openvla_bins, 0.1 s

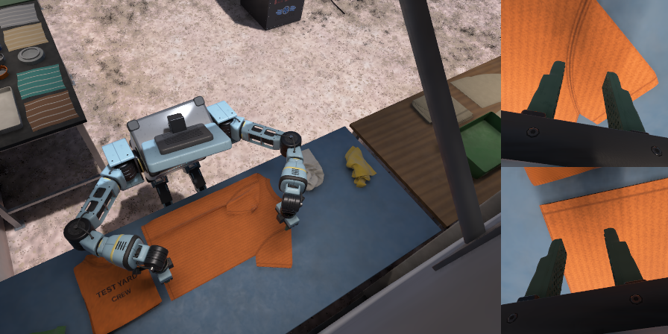R -349 438 1355, -7 56 82, -51 -73 45, 40. L 153 257 1512, -4 55 84, 52 73 -45, 40. Base. Camera 2323, 6 -56 -83

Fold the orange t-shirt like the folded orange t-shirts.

130 136 132 129 130 129 93 129 142 127 128 128 128 92 128 128 128
